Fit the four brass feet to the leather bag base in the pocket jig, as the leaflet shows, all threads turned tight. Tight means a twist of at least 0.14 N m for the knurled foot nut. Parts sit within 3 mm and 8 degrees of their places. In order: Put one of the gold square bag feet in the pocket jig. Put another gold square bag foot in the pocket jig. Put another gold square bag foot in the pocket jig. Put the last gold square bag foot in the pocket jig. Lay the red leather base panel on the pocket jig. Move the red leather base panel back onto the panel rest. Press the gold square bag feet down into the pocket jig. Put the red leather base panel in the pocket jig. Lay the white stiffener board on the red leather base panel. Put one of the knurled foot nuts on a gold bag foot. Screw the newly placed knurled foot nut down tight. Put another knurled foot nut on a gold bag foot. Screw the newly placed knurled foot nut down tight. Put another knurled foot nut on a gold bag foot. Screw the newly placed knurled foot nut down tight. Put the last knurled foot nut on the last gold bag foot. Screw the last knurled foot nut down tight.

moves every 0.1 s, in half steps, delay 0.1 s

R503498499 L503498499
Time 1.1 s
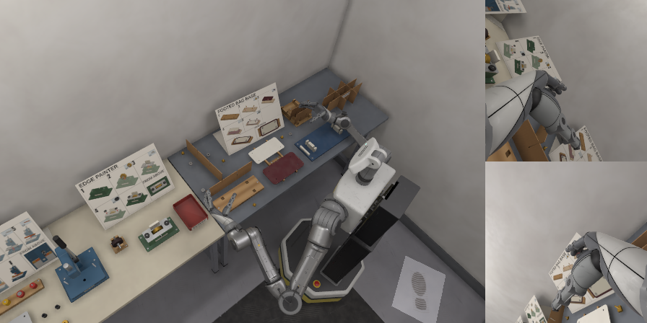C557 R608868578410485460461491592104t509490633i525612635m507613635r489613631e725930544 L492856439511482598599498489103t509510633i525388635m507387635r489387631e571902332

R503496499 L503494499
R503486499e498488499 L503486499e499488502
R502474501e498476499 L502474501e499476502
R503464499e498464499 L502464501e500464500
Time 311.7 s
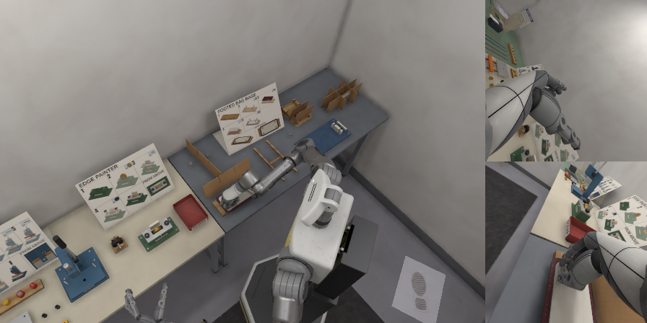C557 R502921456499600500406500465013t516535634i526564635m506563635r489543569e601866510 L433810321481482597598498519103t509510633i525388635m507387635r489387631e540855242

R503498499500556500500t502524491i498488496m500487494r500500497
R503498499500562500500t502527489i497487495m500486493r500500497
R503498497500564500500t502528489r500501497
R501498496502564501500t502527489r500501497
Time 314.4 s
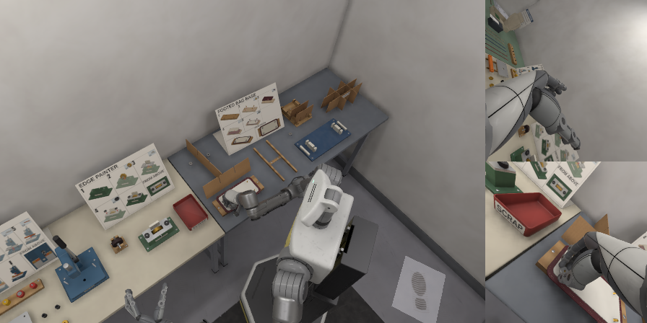C557 R502920455500600500425500566013t516535634i526562635m506565637r489547561e598896473 L433810321481482597598498519103t509510633i525388635m507387635r489387631e540856243

R502500501t500500499i500501499
Rt500500499m500500499
Rt500498500i500503500m500503500
Rt499495500i500507501m500507500r500499503
Rt499494500i499509501m501506499r500499506
Rt500497500i499505501m501503499r500499506
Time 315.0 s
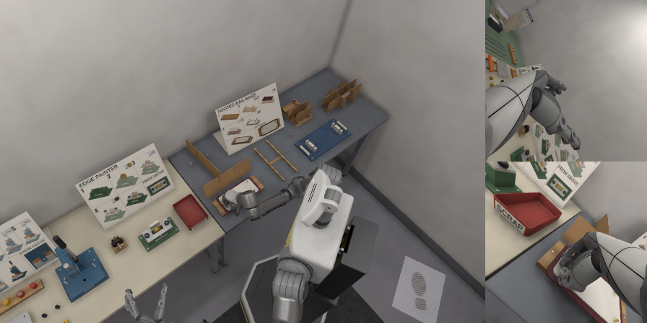C557 R502920455500600500425500566020t515532634i526566634m506570636r489546561e598896473 L433810321481482597598498519103t509510633i525388635m507387635r489387631e540856243

Rr500499506
Rt500501500m500499500r500498505
hold
Rr500499502
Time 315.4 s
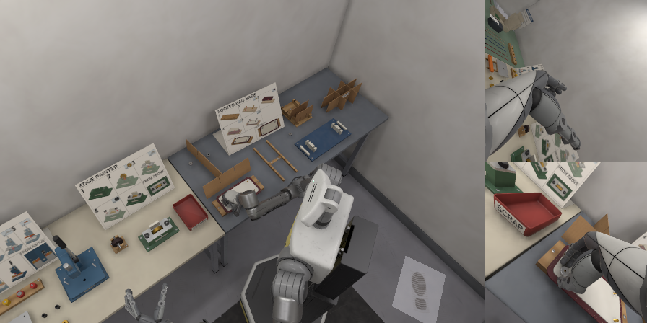C557 R502920455500600500425500566027t515529634i525571635m507573635r489544569e598896473 L432810321481482597598498519103t509510633i525388635m507387635r489387631e540856243

hold
Rt500501500m500499500
R503496503500504500500t500502500i500498500
R504496506500498500500t500507499i500496499m500497499r500501498
R505496504500460500500t500499500i501500500m501500500r500500501
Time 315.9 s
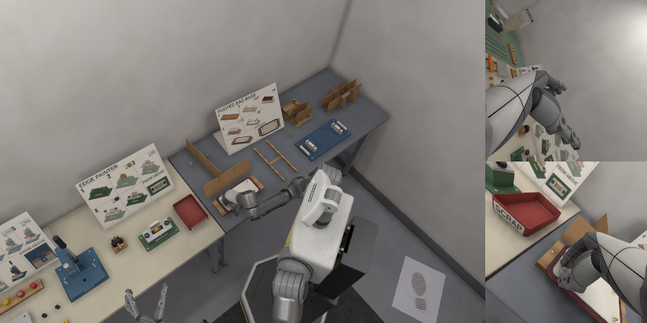C557 R502920455500600500426500567024t515530634i525570635m507571635r489543571e598896473 L433810321481482597598498519103t509510633i525388635m507387635r489387631e540856243

R503498503500420500500t500499500i500502500m500501500r500500501e531446604
R503498503497402501500t499497501m500501501
R504500501497398501500
R503500499497398501500
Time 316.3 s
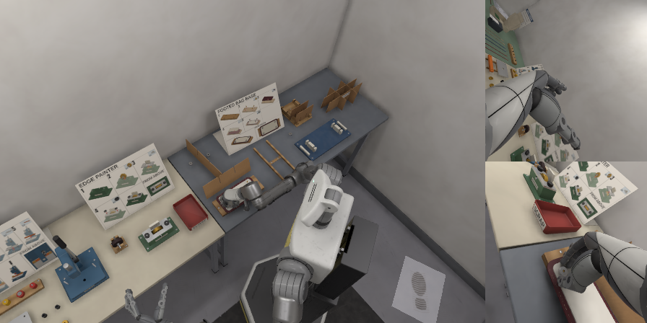C557 R502920455500600501401500517025t515530634i525571635m507571635r489543572e603886490 L433809321481483597598498519103t509510633i525388635m507387635r489387631e540856243

R502498501497408501500t500501500
R503498503496444501500
hold
hold
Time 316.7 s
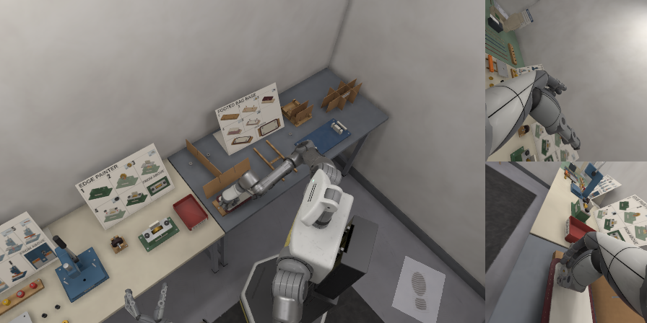C557 R502920456500600501406500465025t515530634i525571635m507571636r489543572e601868509 L432810321481483597598498519103t509510633i525388635m507387635r489387631e540855243

hold
R502498501500500500500
R502498501500508500500
R502500501500530500500
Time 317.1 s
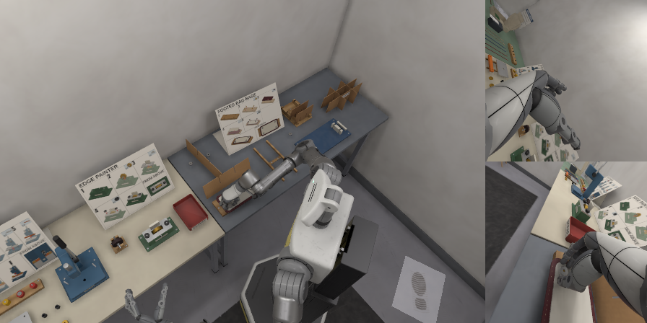C557 R502920455500600500406500465025t515530634i525571635m507571636r489543572e601867510 L433810321481482597598498519103t509510633i525388635m507387635r489387631e540855242

R503500499500552500500e516558448
R503498499500562500500
R502498501502564501500
R502500501502562501500
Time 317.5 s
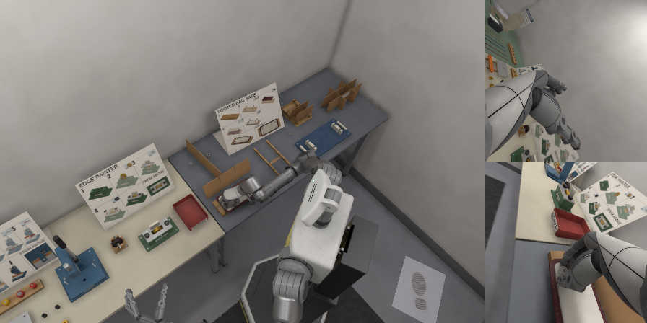C557 R502920455500600499400500501025t515530634i525571635m507571636r489543572e604877501 L433810321481482597598498519103t509510633i525388635m507387635r489387631e540855242

R500500500502562501500
R502500501502564501500
R503498499502560501500e478544424
R503500499503548499500
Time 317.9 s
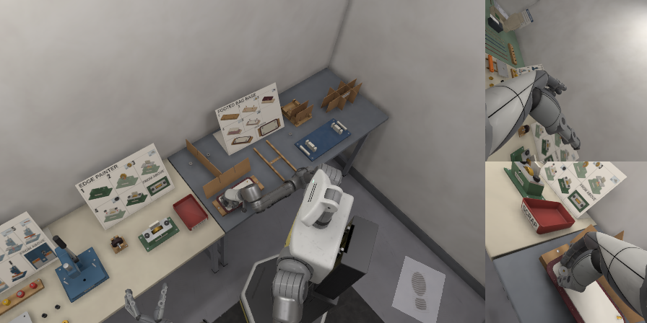C557 R502920455499600499411500545025t515530634i525571635m507571636r489543572e603890484 L432810321481482597598498519103t509510633i525388635m507387635r489387631e540855243

R500500500503534499500
R502500501502522501500
R502498501500514500500
hold
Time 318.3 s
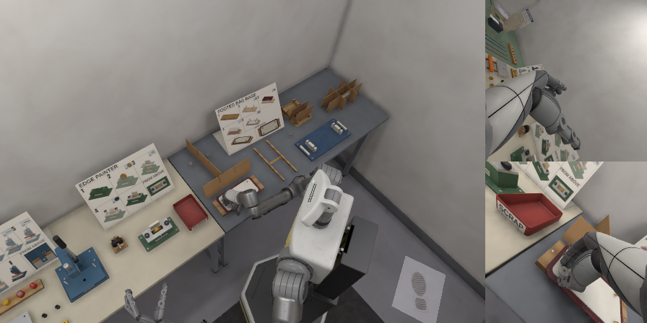C557 R502920455499600500423500564025t515530634i525571635m507571636r489543572e600895474 L432810321481482597598498519103t509510633i525388635m507387635r489387631e540856243

hold
R499480504502500501500t500499500m500501500
R492458512503498503500t500497500i500502500m500503500
R474446533504496512500
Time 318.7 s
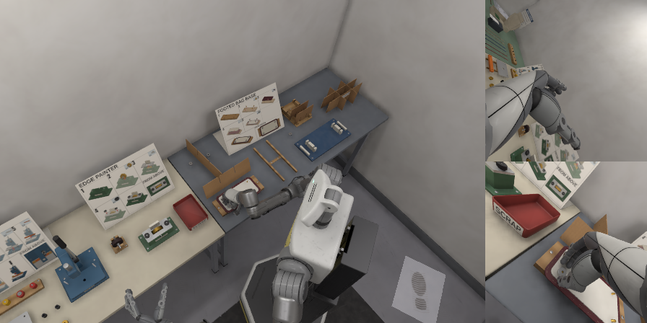C557 R501918456499600500425499566025t515530634i525571635m507572636r489543572e598895473 L433810321481482597598498519103t509510633i525388635m507387635r489387631e540856243

R458446553505494521500e490478545
R450442563508492530500e499472552
R446438568513490536500e507472551
R445440567516490538500e508474545
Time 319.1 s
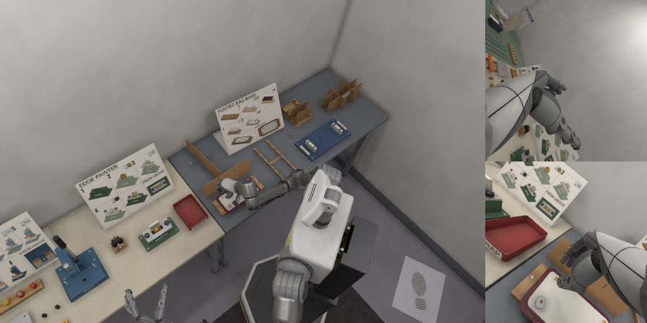C557 R492906467483598506423483561030t515528634i525573635m507574636r489543572e596891481 L432810321481482597598498519103t509510633i525388635m507387635r489387631e540856243

R441446571518492534500e502474543
R436458575517490525500e489468545
R432472580514488514500e475462546
R428490583513488507500e468462544
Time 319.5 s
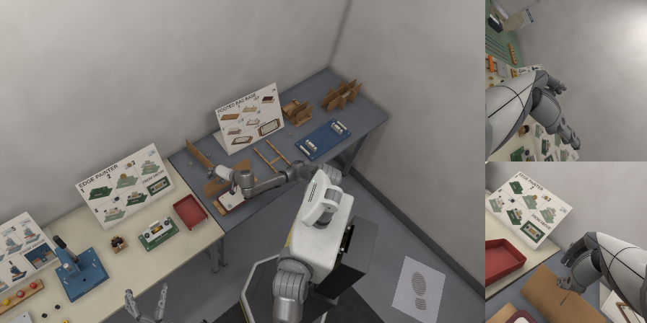C557 R478895483463592516424461552030t515527634i525573635m507574636r489543572e596885491 L433810321481482597598498519103t509510633i525388635m507387635r489387631e540855243

R427508582509488503500e465464539
R428528579506488496500e458462534
R430540577502488488500e447458530
R430550577496488475500e429446532
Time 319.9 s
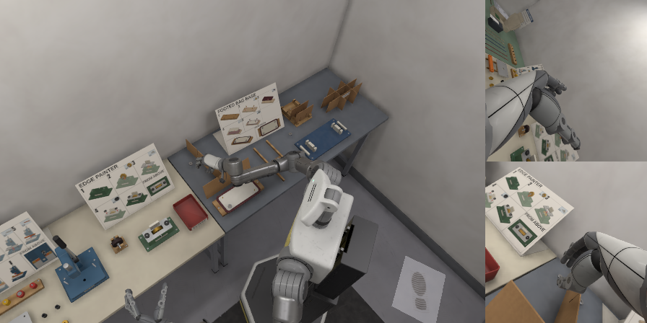C557 R462899501464592518419460542030t515527634i525573635m507574636r489543572e588877500 L433810321481483597598498519103t509510633i525388635m507387635r489387631e540856242

R434556574490488467500e413436531
R438554574485488463500
R443550571485488465500
R455542563487490472500
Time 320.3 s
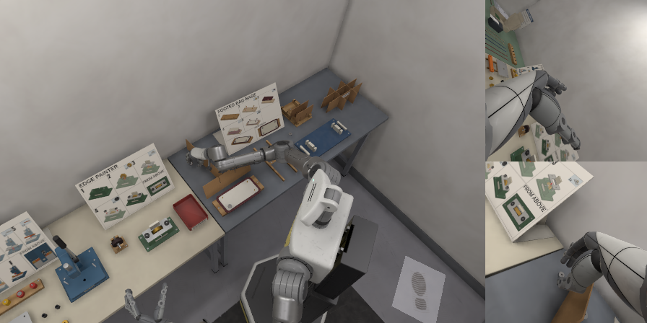C557 R449911516486599508408484537030t515527634i525573635m507574636r489543572e571864506 L432810321481483597598498519103t509510633i525388635m507387635r489387631e540855243

R468536550490492480500
R482530534494494487500
R491524518
R499516508501500498500
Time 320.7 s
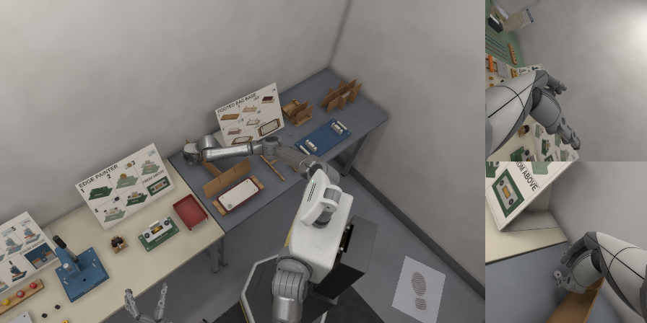C557 R443919525499600500405499532030t515527634i525573635m507574636r489543572e555855505 L432810321481482597598498519103t509510633i525388635m507387635r489387631e540855242

hold
hold
hold
hold
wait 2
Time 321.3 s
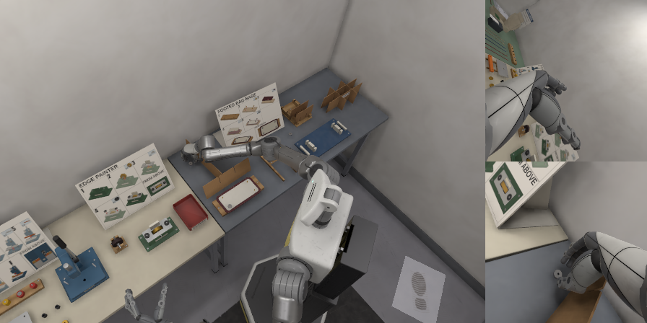C557 R443921526500600500405500532030t515527634i525573635m507574636r489543572e554855504 L433810321481482597598498519103t509510633i525388635m507387635r489387631e540855242

R503516499
R503532499
R503534499
R501522503
R502510501
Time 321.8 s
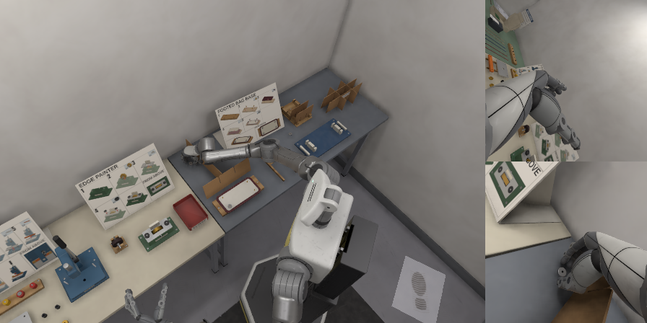C557 R443926526500600500405500532030t515527634i525573635m507574636r489543572e552857502 L432810321481483597598498519103t509510633i525388635m507387635r489387631e540855242

hold
hold
hold
Rt500503500i500499500m500498500
Rt501506500i500495500m500494500
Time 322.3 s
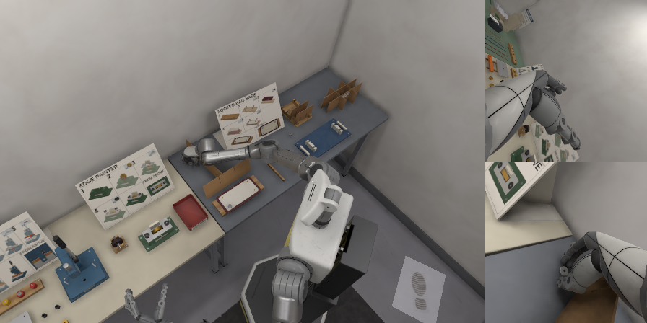C557 R443927526500600500405500532030t515527634i525573635m507574636r489543572e552857501 L433810321481482597598498519103t509510633i525388635m507387635r489387631e540855242

hold
Rt501505500i500495500m500494500
Rt501504500i500495500m500494500
Rt501504500i500495500m500494500
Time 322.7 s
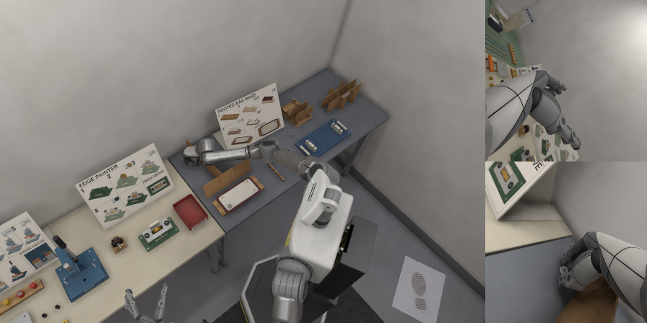C557 R443927526500600500405500532019t516533634i525568635m507568636r489543572e552857501 L433810321481482597598498519103t509510633i525388635m507387635r489387631e540855242

Rt500499500i500495500m500499499
Rt500504498i500499499m500498498r500500499
Rt501510497i499498499m500496498r500500497
Rt501513496m500495498
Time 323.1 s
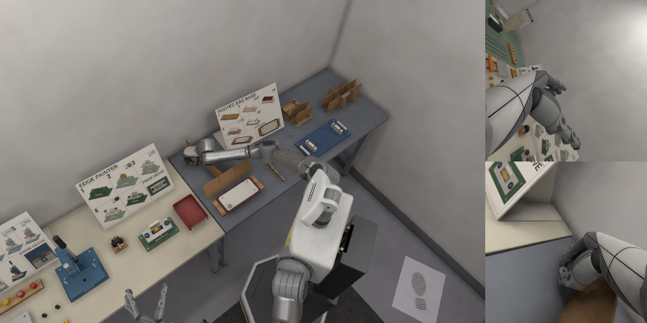C557 R443927526500600500405500532017t516532635i526565636m507565636r489543572e552857501 L433810321481482597598498519103t509510633i525388635m507387635r489387631e540855242

Rt501509498i499497499r500500497
Rt501508498i500496498r500500497
Rt500507498i500495498r500500497
Rt501508498r500500497
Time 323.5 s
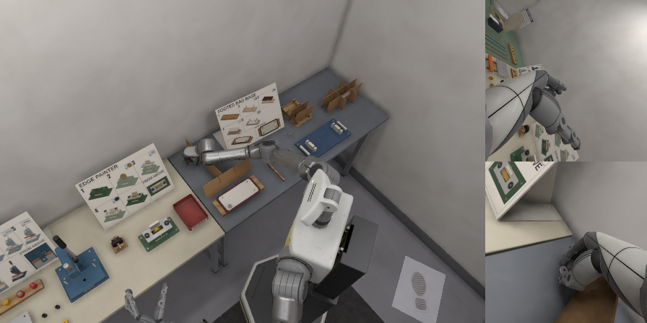C557 R443927526500600500405500532015t516535634i525566635m507565635r489544567e552857501 L433810321481482597598498519103t509510633i525388635m507387635r489387631e540855242

Rt501509498i499496499r500501497
R503494499t501509498r500501497
R504478495499494502500t501509498r500501497
R506460489501484503500t501509498r500501497
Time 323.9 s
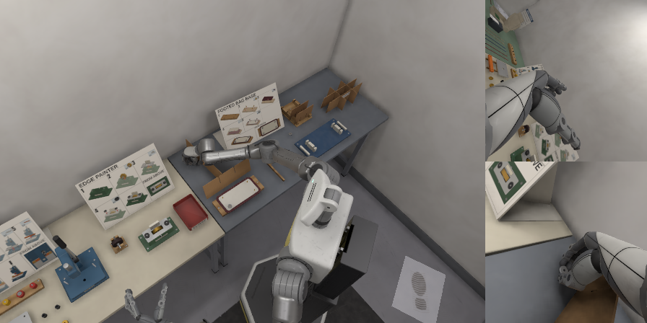C557 R443927526500600500405500532014t516535634i526566635m507565635r489544564e552857501 L433810321481482597598498519103t509510633i525388635m507387635r489387631e540855242

R513450475506466508500t501510497i499495499m499495498
R520450462510448514500t501511497m499494498r500501499
R524458455514438515500t501511497r500501499
R527464454516434516500t501511497i499494498
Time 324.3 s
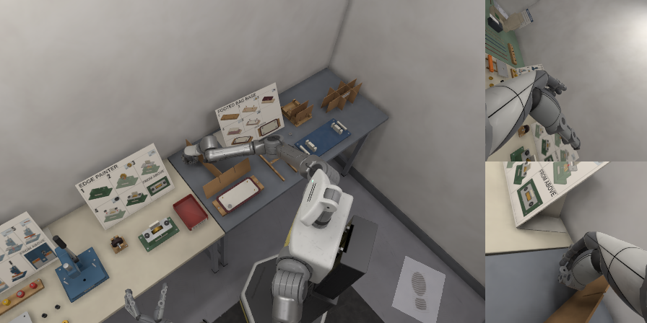C557 R444918521493600505401493509014t516535634i526566635m507565635r489546561e560854508 L432810321481482597598498519103t509510633i525388635m507387635r489387631e541855242

R530468456516432516500t501511497e529448544
R532468458518432515500t501511497e521436543
R535468459523432514500t501511497e516438538
R540468459524434511500t500511497
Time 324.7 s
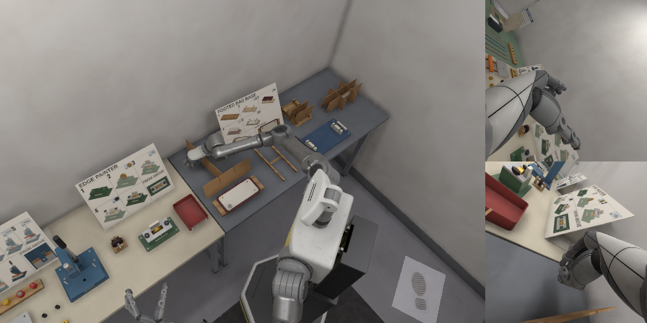C557 R449911512478597512410485460014t516535634i526565635m506565635r489546560e567844517 L433810321481482597598498519103t509510633i525388635m507387635r489387631e540855242

R542466460526434509500t500511497
R544466460527434507500t500511497
R547466457529434502500t500511497
R547464457529434495500t500511497
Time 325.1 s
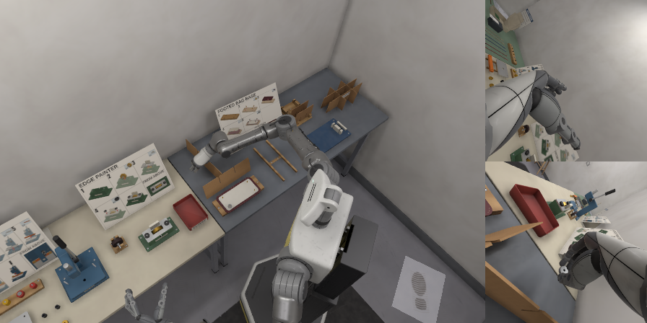C557 R456904503464592518440492421014t516535634i526565635m506565635r489546560e571834523 L433810321481482597598498519103t509510633i525388635m507387635r489387631e540856242

R549466458527434490500t500511497
R549468458526434486500t500511497m500495498
R546474459524434481500t500511497
R544480460521434476500t500511497
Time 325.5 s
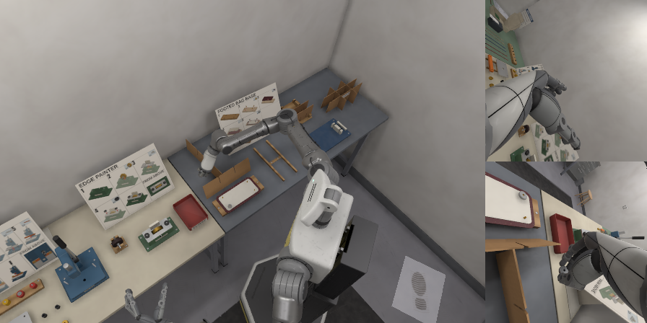C557 R466897494460590519483513402014t516535634i526565635m506565635r489546560e570825525 L433810321481482597598498519103t509510633i525388635m507387635r489387631e540856242

R540486463519434475500t500511497e441472481
R537494466517434474500t500511497
R537502466514432473500t500511497
R537508466512434472500t500511497
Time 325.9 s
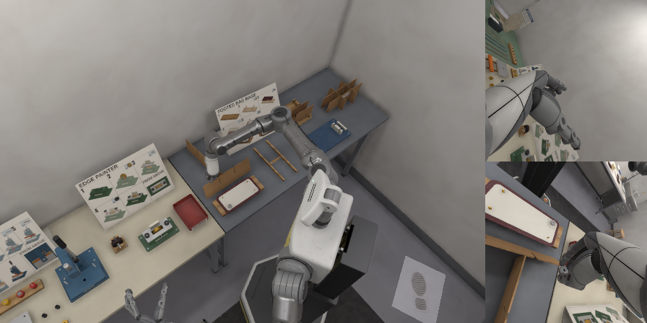C557 R474895486467593514533526409014t516535634i526565635m506565635r489546560e561820522 L433810321481482597598498519103t509510633i525388635m507387635r489387631e540856242

R535514468510434472500t500511497
R535520468508432471500t500511497
R534526470506432472500t500511497e437508455
R534532470504432476500t500511497
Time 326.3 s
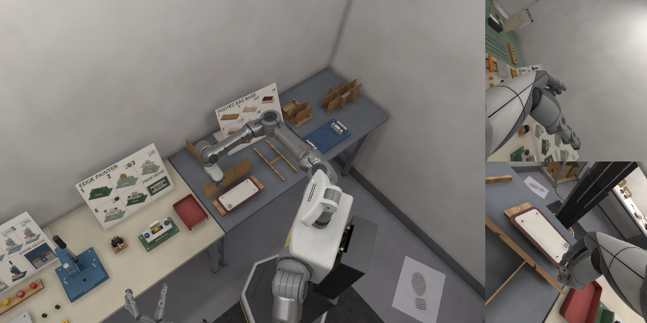C557 R482898478480598507576520438014t516535634i526565635m506565635r489546560e548821516 L433810321481482597598498519103t509510633i525388635m507387635r489387631e540856242

R531534471504434478500t500511497
R530534475503438480500t499511497
R526534480501446485500t499511497
R523534483500456489500t499511497
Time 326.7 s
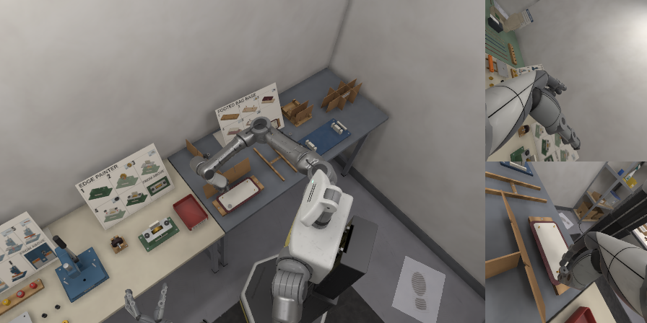C557 R488905472494600502598506481014t516535634i526565635m506565635r489546560e538824508 L432810321481482597598498519103t509510633i525388635m507387635r489387631e540856242

R517532489499468491500t499511497
R510528495499482496500t499511497
R505518498501492498500t499511497
Rt499511497
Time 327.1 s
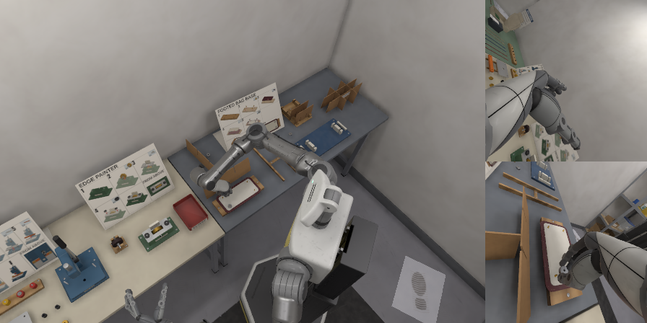C557 R492912469500600499600500505014t516535634i526565635m506565635r489546560e535829503 L433810321481482597598498519103t509510633i525388635m507387635r489387631e540856242

Rt499511497
Rt499511497
Rt499511497
Rt499511496
Rt499511496
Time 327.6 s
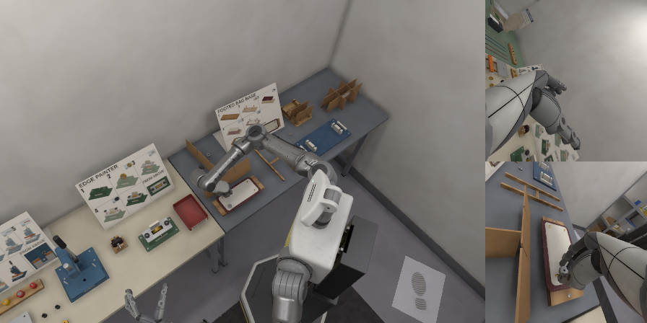C557 R492913469500600500600500507014t516535634i525565635m506565635r489546560e535830503 L433810321481482597598498519103t509510633i525388635m507387635r489387631e540856242

Rt499511497
Rt499510497
Rt499510497
Rt499511497
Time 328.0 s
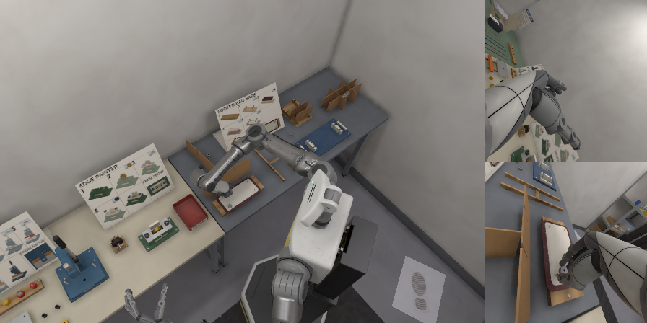C557 R492913469500600500600500507014t516535634i525565635m506565635r489546560e535830503 L433810321481482597598498519103t509510633i525388635m507387635r489387631e540856242

Rt499511497
R503508499t499511497
R503518499t498511497
R504522501t498511497
R504520501t498511497
R502516501499500502500t498511497
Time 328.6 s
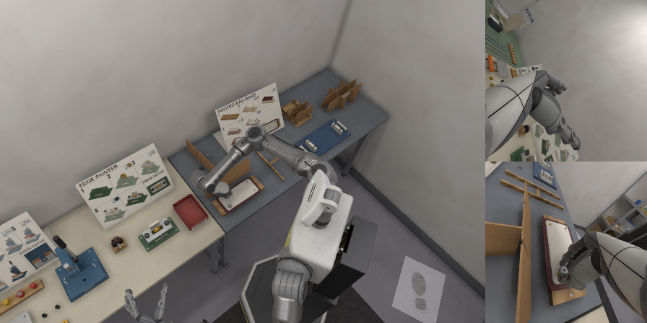C557 R492916468500600500600500507014t516535634i525565635m506565635r489546560e534832502 L432810321481482597598498519103t509510633i525388635m507387635r489387631e540856242

R502512501t498511497e496502494
R502508501t498511497
R502504501t498511497
Rt498511497
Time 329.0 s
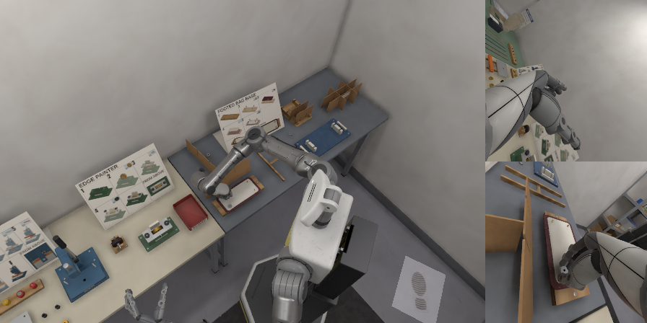C557 R492919468500600500600500507014t516535634i525565635m506565635r489546560e534833501 L433810321481482597598498519103t509510633i525388635m507387635r489387631e540856242

R504500501t498511497
Rt498511497
Rt498511496
R502498501500508500500t498511496
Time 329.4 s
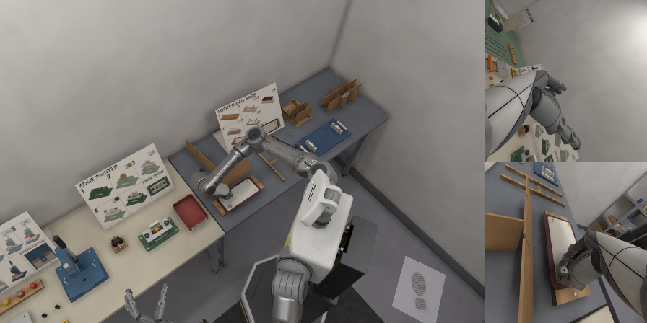C557 R492920468500600500600500507014t516535634i525565635m506565635r489546560e534833501 L432810321481482597598498519103t509510633i525388635m507387635r489387631e540856242

R502500501500550500500t498511496m500496498
R503500503500594500500t498511497
R503500503499616502500t497509498m500496499e551510541
R503500503497620501500t498510497i499494498
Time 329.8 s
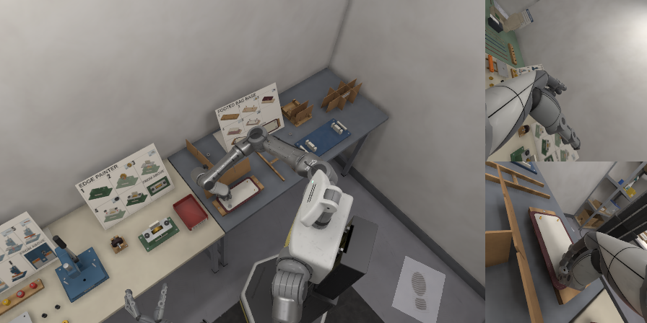C557 R492920468500600501596500472014t516535634i526565635m506565635r489546560e538834504 L432810321481482597598498519103t509510633i525388635m507387635r489387631e540856242

R504500501497622501500t498511497e578506557
R506500502497622501500t498511497m500495498
R504500501497622501500t498511497e598498558
R504500501497622501500t498511497
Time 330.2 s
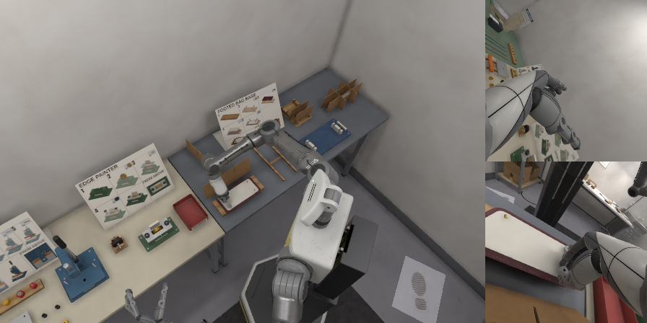C557 R492920469500600501540501408014t516535634i526565635m507565636r489546560e554835515 L433810321481482597598498519103t509510633i525388635m507387635r489387631e540856242

R506500502497612503500t498511497
R506500502499602504500t498511497
R505500498499598504500t497511497e590540515
R503500497497596503500t497510497e606594493
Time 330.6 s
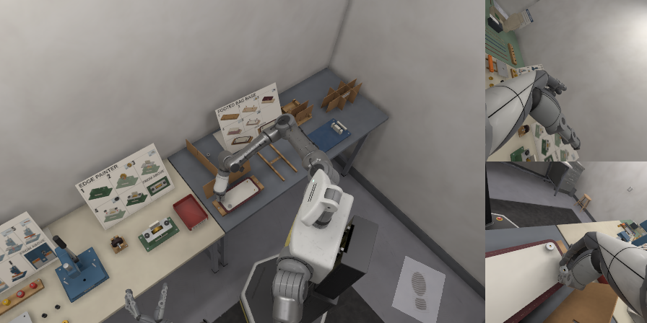C557 R492920469501600501459502409014t516535634i526565635m507565636r489546560e573833523 L433809321481482597598498519103t509510633i525388635m507387635r489387631e540855242

R505500498497598503500t497511496
R505500498501608504500t497511497
R503500497501616503500t497511497
R501500498501622503500t497511497
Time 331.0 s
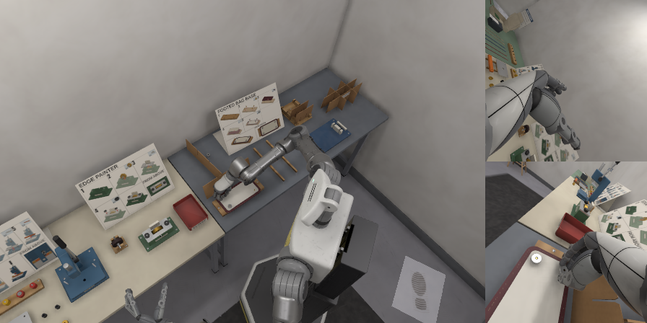C557 R492920468501600500409501459014t516535634i526565635m507565635r489546560e592855518 L433809321481483597598498519103t509510633i525388635m507387635r489387631e540855242

R501500498503624503500t497511496
R501500498503624503500t497511496
R501500498504624501500t497511497
R501500498503624499500t497511497
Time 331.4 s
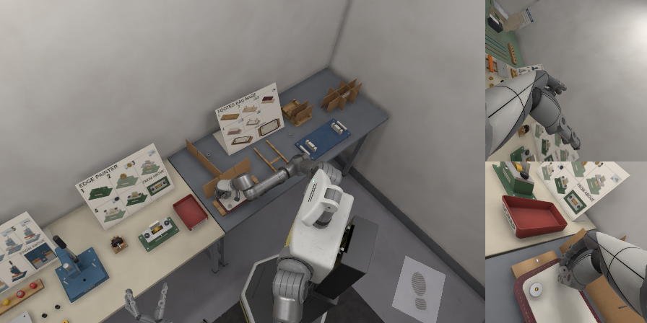C557 R492920468500600498411500545014t516535634i526565635m507565635r489546560e595883494 L433810321481483597598498519103t509510633i525388635m507387635r489387631e540855242

R501498496503614499500t497511497m500496499e422552373
R503498497503572499500t497512497
R503498499505528498500t497511497
Rt497511497m500495498
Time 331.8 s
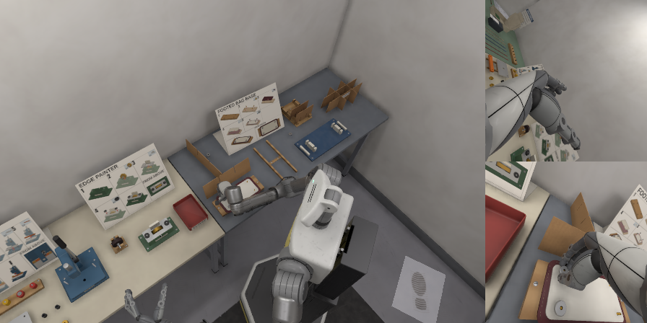C557 R492920468499600499466501594014t516535634i526565635m507565636r489546560e582895470 L432810321481482597598498519103t509510633i525388635m507387635r489387631e540856243

Rt497511497
R503500499500500500500t498507498i499496499m500497499
R502500501500504500500t499502500i500499500m500499500
R501498503500498500500t500499500i500501500m500501500
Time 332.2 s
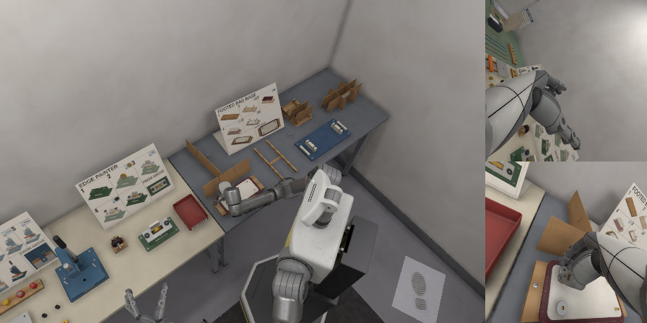C557 R492920468500600500468500595014t516535634i526565635m507565636r489546560e581895469 L433810321481482597598498519103t509510633i525388635m507387635r489387631e540856243

R501498503500456500500
R501500503500408500500t500499500m500501500e560464602
R505498504499382502500i500501500m500501500
R506498502497378501500t500497500i500503500m500503500e562420636
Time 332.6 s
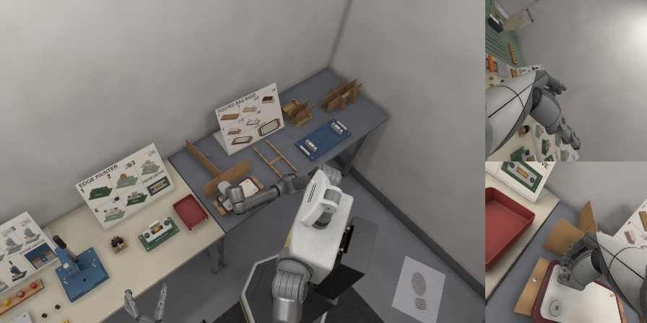C557 R491920468500600501440500580017t516533634i526566635m507567636r489546560e587892479 L432810320481482597598498519103t509510633i525388635m507387635r489387631e540856243

R504496499497378501500t499496499i500503500m500504500
R503496499497376501500t500497500r500500501
R502496501496376501500t500499500i500502500m500502499r500498505
R503496503496380501500r500497507
